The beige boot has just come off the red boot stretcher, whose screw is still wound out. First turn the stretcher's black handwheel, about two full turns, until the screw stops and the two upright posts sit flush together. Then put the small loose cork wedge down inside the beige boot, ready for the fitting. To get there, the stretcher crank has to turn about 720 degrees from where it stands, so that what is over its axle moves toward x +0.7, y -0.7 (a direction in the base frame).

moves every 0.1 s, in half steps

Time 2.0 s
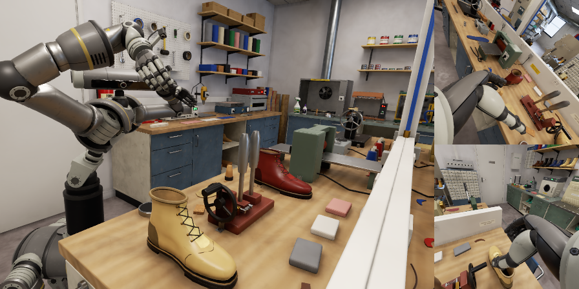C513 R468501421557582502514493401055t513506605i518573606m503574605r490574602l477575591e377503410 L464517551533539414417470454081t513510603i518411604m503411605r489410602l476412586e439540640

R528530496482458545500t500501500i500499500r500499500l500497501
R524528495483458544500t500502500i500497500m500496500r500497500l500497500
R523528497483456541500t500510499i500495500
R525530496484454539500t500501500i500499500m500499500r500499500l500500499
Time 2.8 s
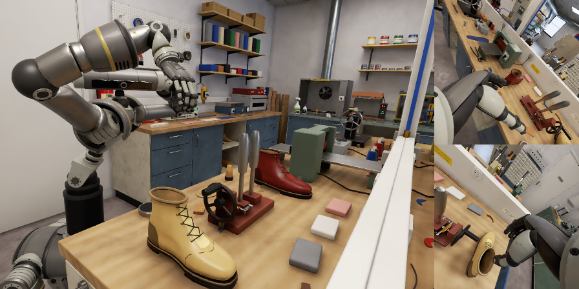C513 R477515419495600498578503438048t513509605i518570605m503570605r490570602l477572592e391502408 L464517551533539414417470454081t513510603i518411604m503411605r489410602l476412586e439540640

R523530497491448534500
R522530499492446533500
R519530500492446533500
R519528500493446531500
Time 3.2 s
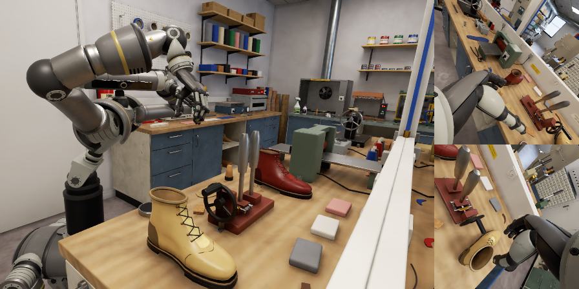C513 R481521418472595485594523473048t513509605i518570606m503570605r490570602l477571592e400501408 L464517551533539414417470454081t513510603i518411604m503411605r489410602l476412586e439540640

R517530499496444530500
R517530499499444530500
R517528499500444528500
R514528499501442526500
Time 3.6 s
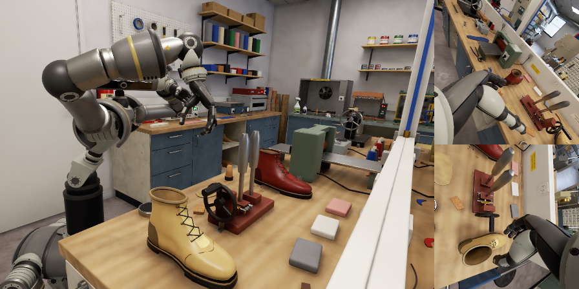C513 R485527417462587470589544514048t513509605i518570606m503570605r490570602l477571592e408501409 L464517551533539414417470454081t513510603i518411604m503411605r489410602l476412586e439540640

R512530500502442524500
R512530500503442523500
R512528500506440522500
R510528499507440520500
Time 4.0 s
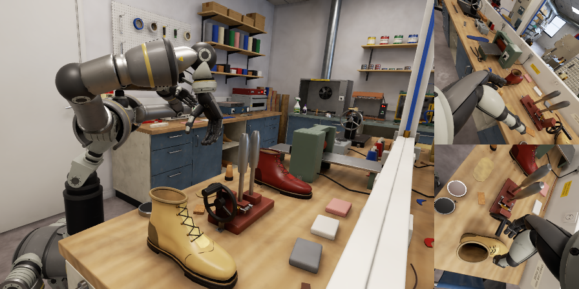C513 R487534417464582455565556551048t513509605i518570606m503570605r490570602l477571592e415503410 L464517551533539414417470454081t513510603i518411604m503411605r489410602l476412586e439540640

R510528499507440520500
R508526498509440519500
R508526498511440516500
R506528497512440514500
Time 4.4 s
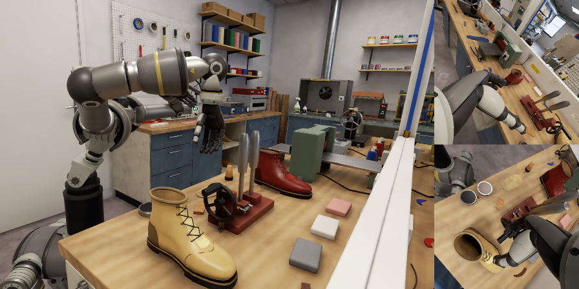C513 R489540416476581447526558577048t513509605i518570606m503570605r490570602l477571592e421505411 L464517551533539414417470454081t513510603i518411604m503411605r489410602l476412586e439540640

R505528499513440513500
R504526498516440512500
R504526498517440510500
R505526496519440507500
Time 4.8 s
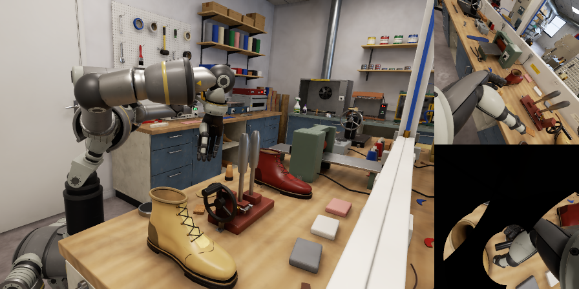C513 R491546416493587450483548586048t513509605i518570606m503570605r490570602l477571592e425508411 L464517551533539414417470454081t513510603i518411604m503411605r489410602l476412586e439540640

R502526497520440505500
R500528496521440503500
R500528496521442503500
R502526497521446501500
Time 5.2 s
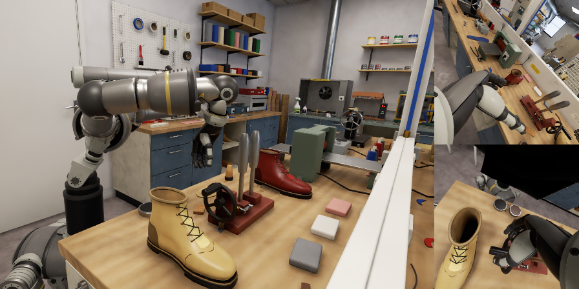C513 R492552416510594466445533576048t513509605i518570606m503570605r490570602l477571592e427512410 L464517551533539414417470454081t513510603i518411604m503411605r489410602l476412586e439540640

R502524497520452498500
R500522496517462499500
R500520496514470499500
R499518497511478497500
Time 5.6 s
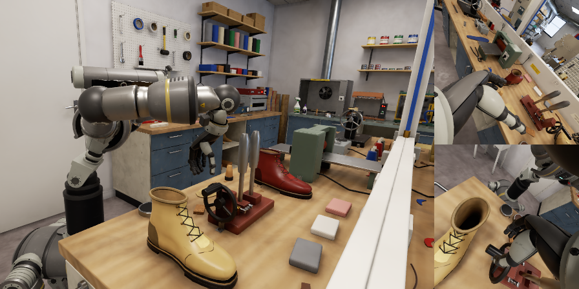C513 R492557415519597482426526562048t513509605i518570606m503570605r490570602l477571592e427515409 L464517551533539414417470454081t513510603i518411604m503411605r489410602l476412586e439540640

R500514500506486497500
R500508500503494499500
hold
hold
hold
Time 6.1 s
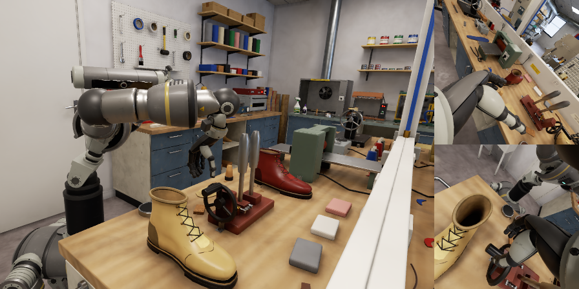C513 R492558415520597485423525559048t513509605i518570606m503570605r490570602l477571592e427517408 L464517551533539414417470454081t513510603i518411604m503411605r489410602l476412586e439540640

Re500486504
Re499474509
Re499464513
Re500462516
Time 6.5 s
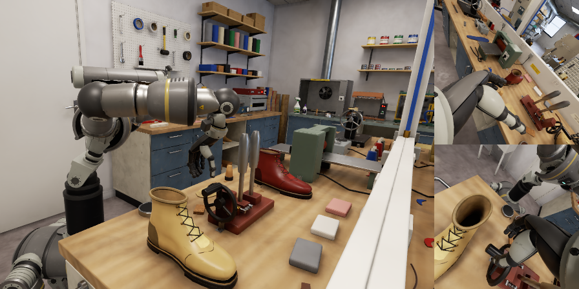C513 R492558415520597485423525559048t513509605i518570606m503570605r490570602l477571592e427512410 L464517551533539414417470454081t513510603i518411604m503411605r489410602l476412586e439540640

Re500460519
Re504460521
Re502458524
Re507458527
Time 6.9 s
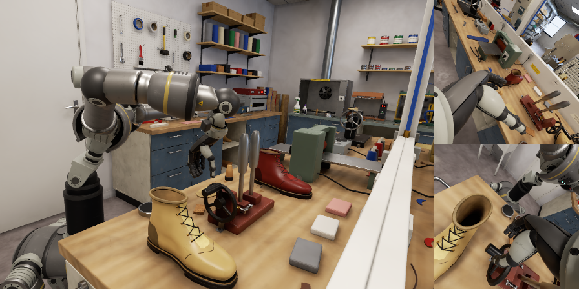C513 R492558415520597485423525559048t513509605i518570606m503570605r490570602l477571592e427503415 L464517551533539414417470454081t513510603i518411604m503411605r489410602l476412586e439540640

hold
hold
hold
hold
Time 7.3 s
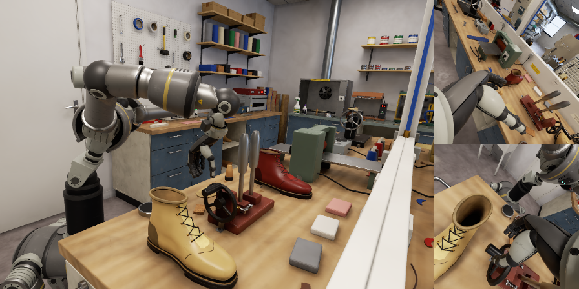C513 R492558415520597485423525559048t513509605i518570606m503570605r490570602l477571592e428500417 L464517551533539414417470454081t513510603i518411604m503411605r489410602l476412586e439540640

hold
R506524494
R510548487e517516499
R511562486499502502500e522520499
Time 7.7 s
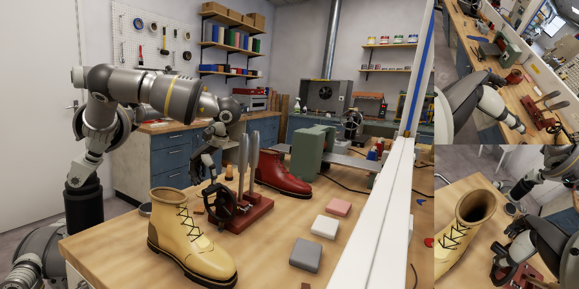C513 R494565414520597485423525559048t513509605i518570606m503570605r490570602l477571592e430502417 L464517551533539414417470454081t513510603i518411604m503411605r489410602l476412586e439540640

R512560488e520522498
R511554490
R510548492
R509542493e506530490
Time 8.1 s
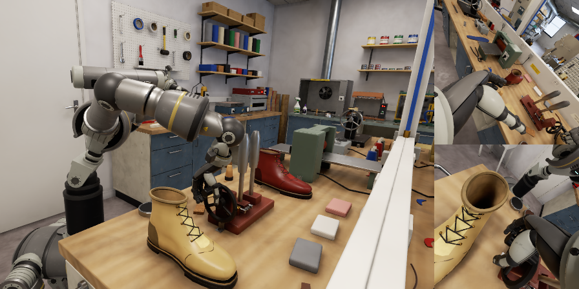C513 R496577412519597484424525560048t513509605i518570606m503570605r490570602l477571592e434507416 L464517551533539414417470454081t513510603i518411604m503411605r489410602l476412586e439540640

R508532495e503530488
R502516497e500512496
hold
hold
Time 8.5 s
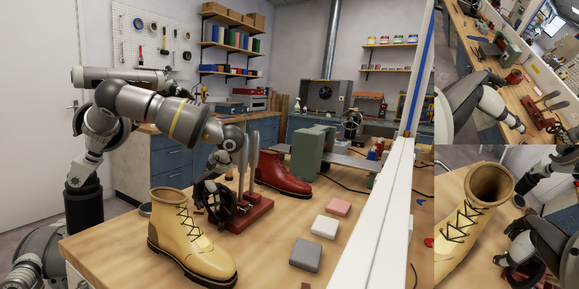C513 R497580411519597484424525560048t513509605i518570606m503570605r490570602l477571592e435510415 L464517551533539414417470454081t513510603i518411604m503411605r489410602l476412586e439540640

hold
R500500500t500506500i500508500m500507500r500494500l500495500
Rt500519500i500507500m500515500r499491501l499486501
Rt501525498i501515498m500515500r499486497l499487501
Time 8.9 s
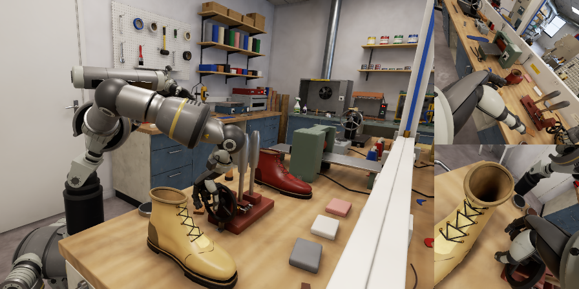C513 R497580411519597484424525560045t513521605i518577606m503580606r489563603l476562593e435510415 L464517551533539414417470454081t513510603i518411604m503411605r489410602l476412586e439540640

Rt503529493i502515497m500515499r500486497l500487499
Rt504528489i502514496m500515497r501487496l502488498
Rt503520491i502514495m500515496r501488495l503488497
Ri501514494m500515495r501488494l504489496
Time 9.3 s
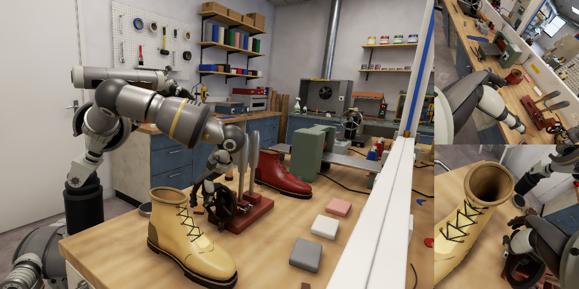C513 R497580411519597484424525560036t516550596i520597600m503599602r490545597l478546590e435510415 L464517551533539414417470454081t513510603i518411604m503411605r489410602l476412586e439540640

Rt502510495i501513493m500514494r501489493l504490495
Rt503512493i501509494m500514493r502489492l504491495
Rt503513491i501508494m500511493r502490492l503494495
Rt503512490i501508493m500508495r502491491l503493494
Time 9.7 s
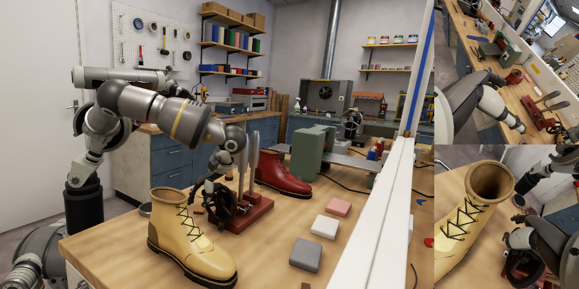C513 R498581411519597485423525559045t519555593i521610592m503616594r492532587l481536583e435510415 L464518551533539414417470454081t513510603i518411604m503411605r489410602l476412586e439540640

Rt503507494i501508493m501506497r501493492l503494495
R494498499t498503497i501508492r500496493
R511502490497502494500t495499500i501507493m500504498r500498495
R527512481495502492500t496493502m500504497r500499495
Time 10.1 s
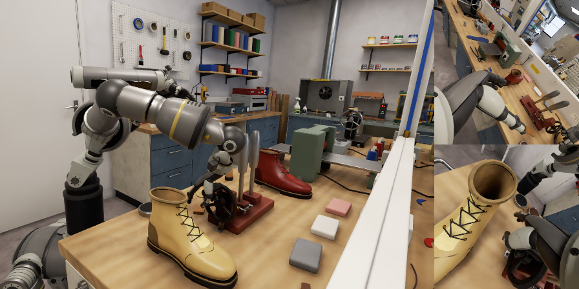C513 R498581410522596484423527558054t518555592i522620582m504623591r492526578l482533581e436511415 L463517551533539414417470454081t513510603i518411604m503411605r489410602l476412586e439540640

R535516476496504495500t501491503m500504497
R535520472t503500501i500501499m500504497
R532524473502502501500m500503497r500500499
R531530474502502504500i500501499m500503498e541544513
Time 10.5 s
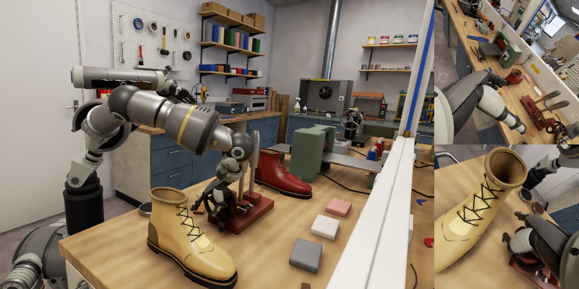C513 R504585405523596483423528558059t520553594i523621581m504627587r492526576l483532581e442514418 L464517551533539414417470454081t513510603i518411604m503411605r489410602l476412586e439540640

R528540477503504506500m500502498e544554512
R521548480507504509500e542554516
R514550488510504511500m500501499e542554520
R506552494509504512500t497501500m500504495e538554518
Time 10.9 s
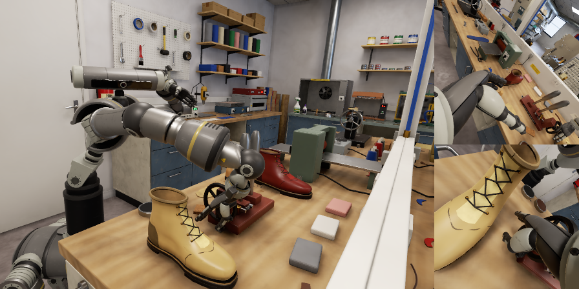C513 R508594403517598488423521560059t520553594i523622580m504629586r492526575l483531580e450525420 L464517551533539414417470454081t513510603i518411604m503411605r489410602l476412586e439540640

R497554501510502515500t496502500m500503496e530554516
R488554505510502518500t495503499
R478548513509502517500t498506497l502499498
R472538520506502513500t501509494m500502497l503498497
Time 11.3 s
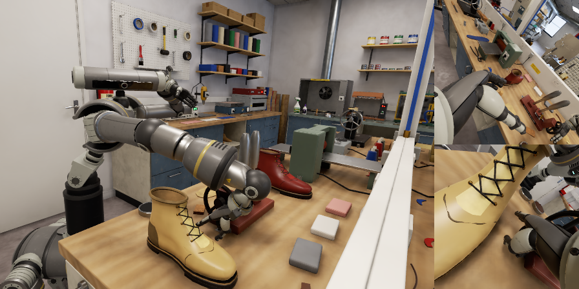C513 R506603404505600499421505561062t514550596i523622580m504629586r492526575l483530579e456535424 L465518551533539414417470454081t513510603i518411604m503411605r489410602l476412586e439541640

R463532527505502512500t505511493
R455520534501502510500t507513493
R454504535498502503500
R455496534496502500500t504510494
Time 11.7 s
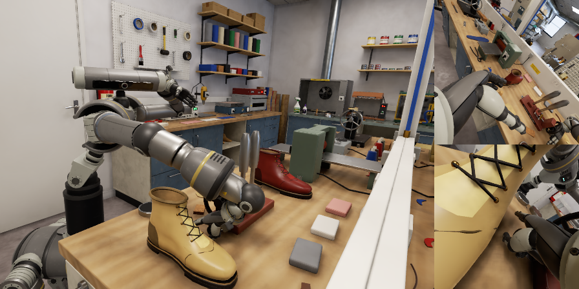C513 R498608410494600505421492561059t520554593i523622580m504629586r492526575l484529578e454537422 L465517551533539414417470454081t513510603i518411604m503411605r489410602l476412586e439540640

R455488534497502501500
R454480535498500499500
R454466535
R459456534493502491500
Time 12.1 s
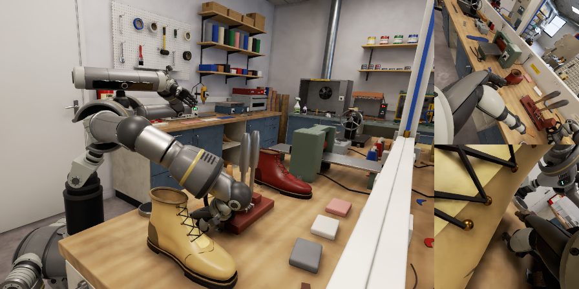C513 R489607417492599506421490560060t521552595i523622580m504629586r492526575l484530578e446533416 L464517551533539414417470454081t513510603i518411604m503411605r489410602l476412586e439540640

R468448527493502489500
R478446522493502489500t502512492
R486446515490504489500
R492444509490504489500e462480482
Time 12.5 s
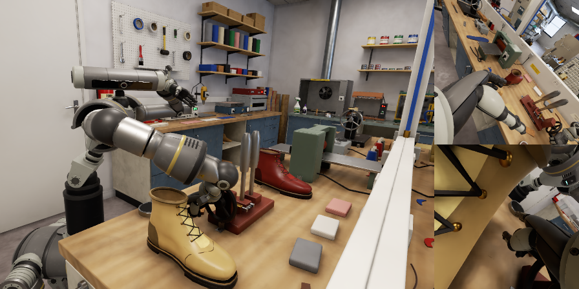C513 R484598421499600501420499560057t522555594i523622580m504629586r492526575l484531579e434528409 L464517551533539414417470454081t513510603i518411604m503411605r489410602l476412586e439540640

R499444502488504488500e466480487
R506446497488504488500
R511452493488502488500
R516454489487502487500
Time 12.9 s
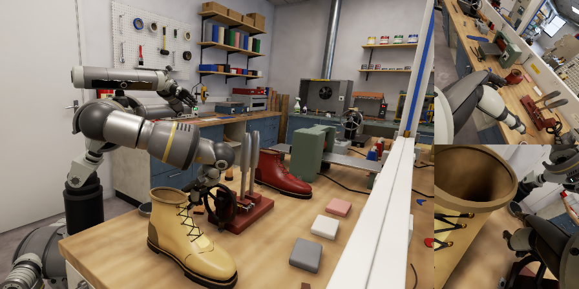C513 R486589419509599494421511560056t522557593i523622580m504629586r492526575l484531579e428525406 L464517551533539414417470454081t513510603i518411604m503411605r489410602l476412586e439540640

R524458484488504486500
R528462480489504487500
R534472474488504488500
R539480470489504491500
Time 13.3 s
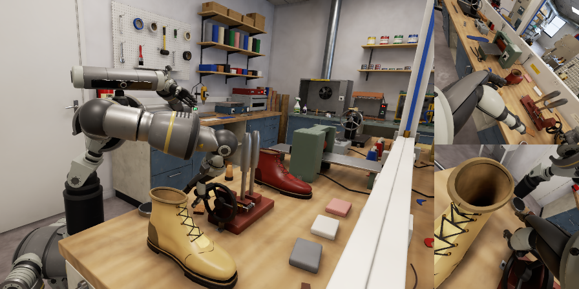C513 R492583414519597487422523558054t522558592i523622580m504629586r492526575l483531579e428523407 L464517551533539414417470454081t513510603i518411604m503411605r489410602l476412586e439540640

R535488472492506493500
R530494476496506495500
R523498481497506498500t499504497
R517500487t497503498l503497497
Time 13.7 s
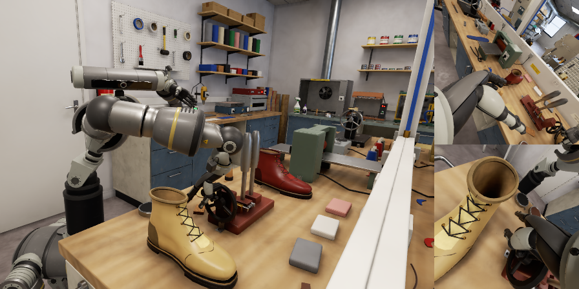C513 R498582411523596484423528557053t522560591i523622580m504629586r492526575l483531579e432521409 L464517551533539414417470454081t513510603i518411604m503411605r489410602l476412586e439540640

R511500490t496503498
hold
hold
hold
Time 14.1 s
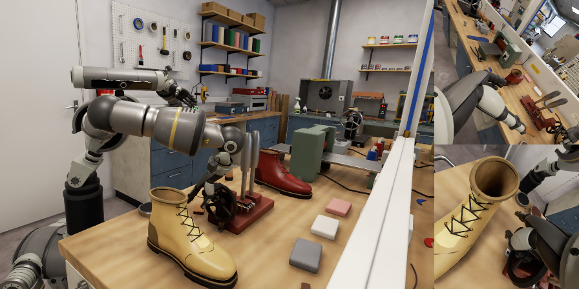C513 R498582410523596483423529557053t519559591i523622580m504629586r492526575l483531579e432520410 L464517551533539414417470454081t513510603i518411604m503411605r489410602l476412586e439540640

R512504491
R520506486499506502500
R526510480
R530516476499506502500
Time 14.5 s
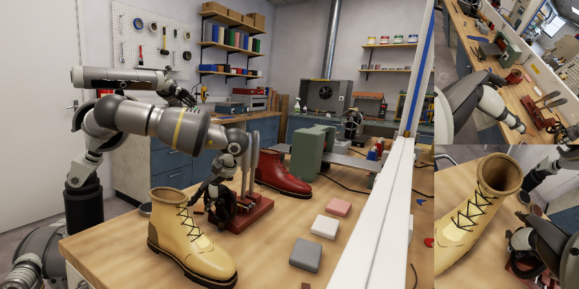C513 R501583408524596483423529557053t518560591i523622580m504629585r492526575l483531579e435520411 L464517551533539414417470454081t513510603i518411604m503411605r489410602l476412586e439540640

R534524474
R533534475501506503500t499503498
R529544478503506506500
R525550482505506508500t499502499
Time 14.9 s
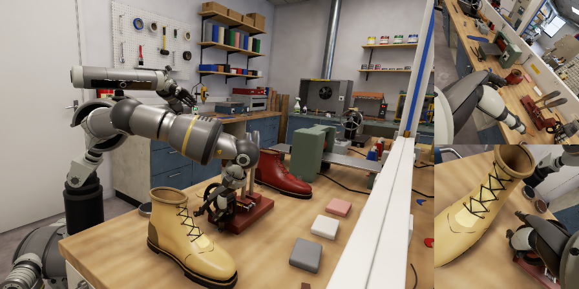C513 R507589404523596484423528557051t517562590i523622580m504629585r492526575l484530578e444523416 L464517551533539414417470454081t513510603i518411604m503411605r489410602l476412586e439540640

R516554489506506510500
R506558494505506515500
R496558502504506516500
R488556509504506516500
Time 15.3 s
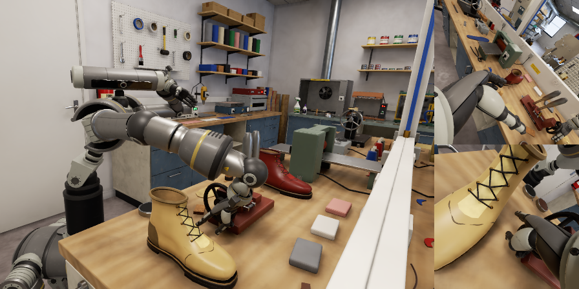C513 R508598403514598489421517559055t516558592i523622580m504630585r492526575l484529577e452530421 L464518551533539414417470454081t513510603i518411604m503411605r489410602l476412586e439541640

R476550516505504515500
R467542525504504514500
R457534533499504513500
R451520536497504510500
